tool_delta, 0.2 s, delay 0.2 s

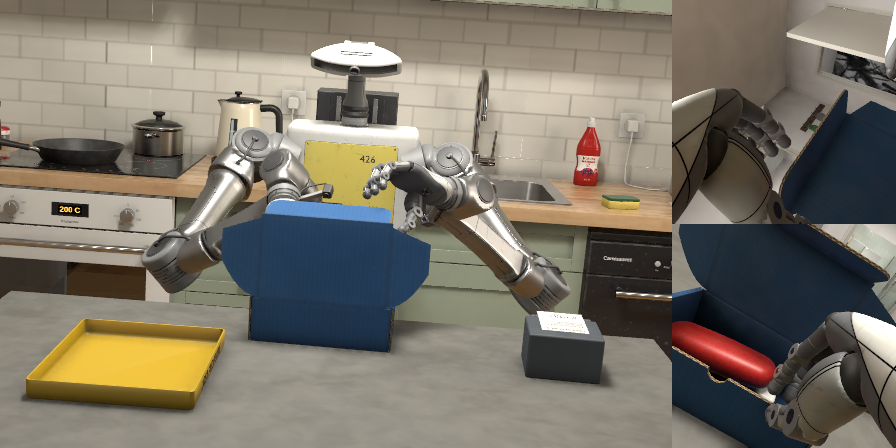R -46 470 1853, 13 94 -31, -5 -31 -95, 9, tips 16 37 134, 25 61 136, 7 62 134, -11 60 132. L 109 331 1789, -43 40 -81, 64 76 4, 70, tips 11 -6 134, 25 -92 136, 6 -92 135, -11 -92 131. Base. Camera 559, 1 20 98, 100 -6 0

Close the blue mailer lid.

R445538450483500491537t497481500i500521500m500521501r500522500 L419575482482496462496t501496500i500500500m500500500r500500500 B500500500
